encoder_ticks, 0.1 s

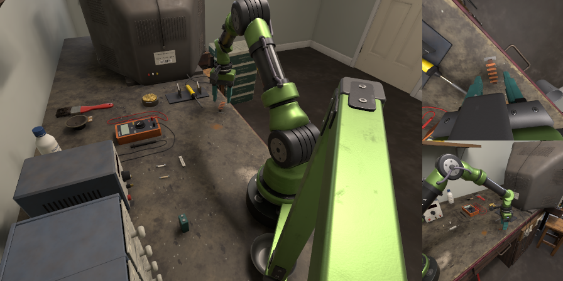R joints 41 43 -14 83 -6 65 4, 317 -385 50, 0 0 -100, -98 -17 0, 48. Camera 14 423 555, 30 -70 -65, -92 -40 0
2520,2541,1893,2992,1977,2783,2098,48

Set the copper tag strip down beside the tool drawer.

2522,2553,1897,2995,1984,2764,2098,48
